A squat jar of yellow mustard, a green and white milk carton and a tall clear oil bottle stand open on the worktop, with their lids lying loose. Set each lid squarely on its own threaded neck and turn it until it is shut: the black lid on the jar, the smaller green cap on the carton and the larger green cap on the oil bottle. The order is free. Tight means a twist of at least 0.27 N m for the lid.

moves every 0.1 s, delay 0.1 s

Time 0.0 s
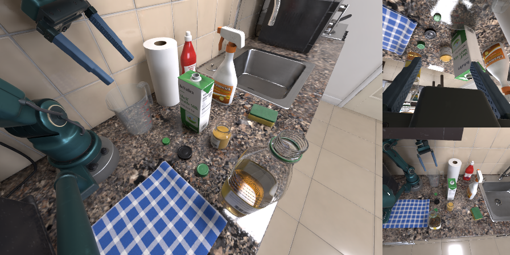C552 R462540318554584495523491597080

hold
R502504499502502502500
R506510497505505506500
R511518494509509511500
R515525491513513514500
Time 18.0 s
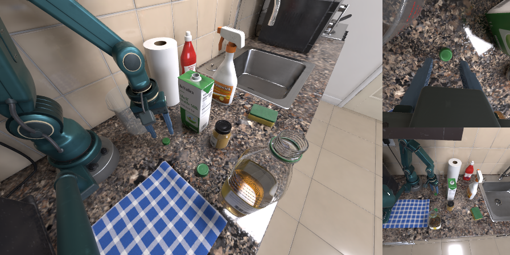C552 R480592310506600502598494519044

R502530501
R501521500
R500512500
hold
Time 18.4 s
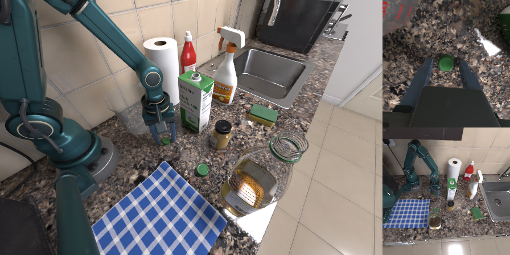C552 R480600310500600500598500519044

R500502500
hold
R500500500500500500460
R500500500500500500460
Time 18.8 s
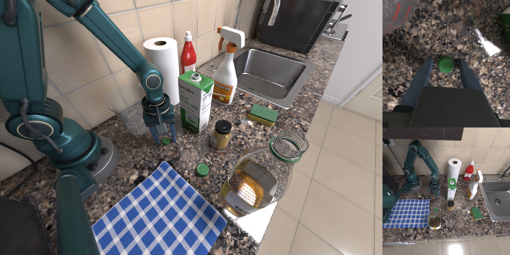C552 R480600310500600500598500519044

R500500500500500500460
R500500500500500500490
R500500500500500500490
R500500500500500500490
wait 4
R503490499501497498500
R506479498502493496500
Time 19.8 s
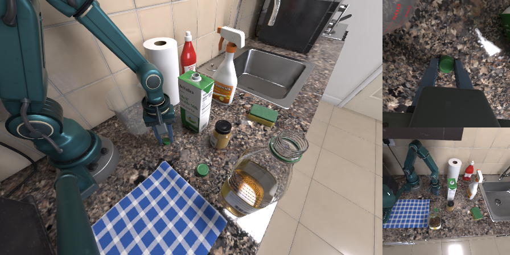C552 R480600310500600500598500520026

R512463497503484491500
R516451497503474487500
R517438502502463483500
R515428508499454481500
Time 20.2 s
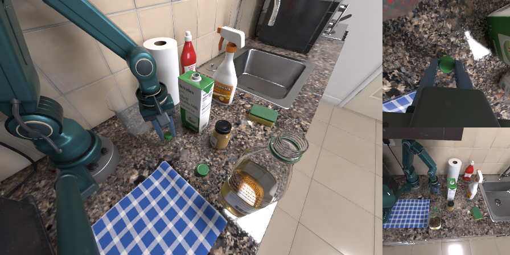C552 R484587309511599505590488541026

R513421515496448481500
R511417520494445483500
R513419525491445486500
R515425530490446489500
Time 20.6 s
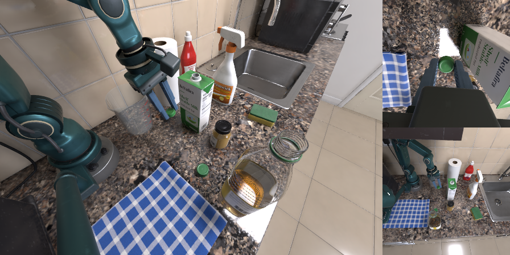C552 R488562315526596511552477583026

R520440537489450491500
R524456540490455493500
R524471537492465495500
R520483530494474497500
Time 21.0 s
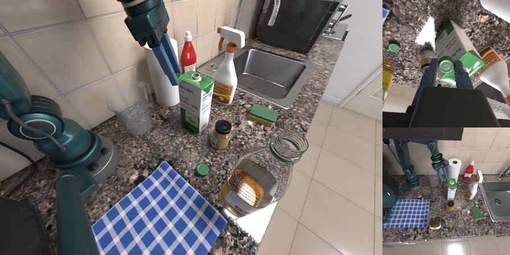C552 R495546326527595513504485599026

R513491520497484498500
hold
hold
hold
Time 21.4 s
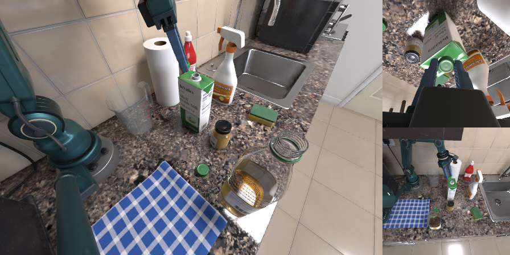C552 R498544331527595514491488599026

hold
hold
R504503500498500504500
R509506501496500508500
R514509501493500512500
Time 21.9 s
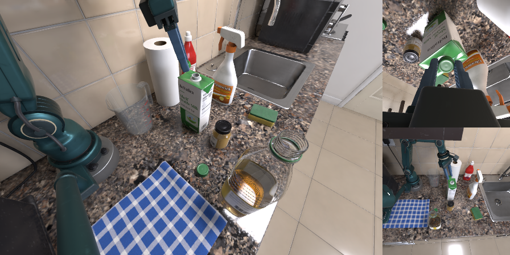C552 R499544331524596513491489599026

R517511502492500514500
R516510502493500514500
R513510501494500512500
R509509500496500509500
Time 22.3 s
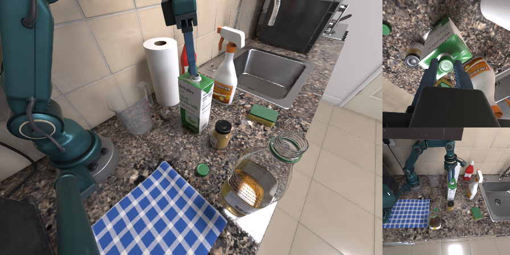C552 R504547331510599505492496600026

R505507500497500505500
R502506500498500503500
R501506500498500502500
R500506500499500502500
